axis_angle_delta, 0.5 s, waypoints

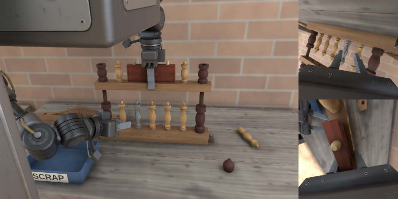R 510 -58 220, 0 0 -100, 99 12 0, 36. L 436 32 94, 87 -34 -35, 32 94 -11, 36. Camera -212 -256 495, 88 26 -41, 26 -96 -4

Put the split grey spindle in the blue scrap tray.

right position: 0.0 0.0 0.1; rotation: 0.02 0.47 0.88 0.1; gripper: 0.0
left position: 6.1 -3.3 -0.5; rotation: 0.88 -0.43 -0.21 6.5
